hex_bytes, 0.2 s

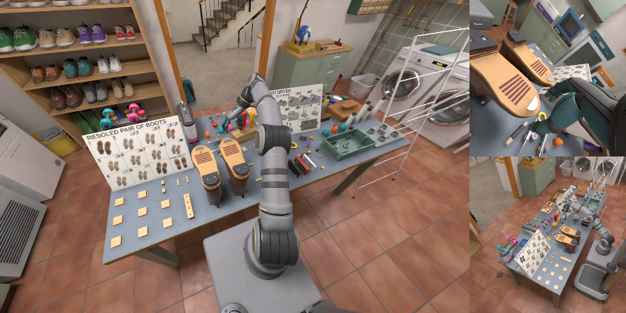R -6 481 576, 0 100 0, -93 0 -37, 54, tips 12 6 104, 18 73 106, 4 73 105. Base. Head -22 50. Camera 740, 0 77 64, 100 0 0

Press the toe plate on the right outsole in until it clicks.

done
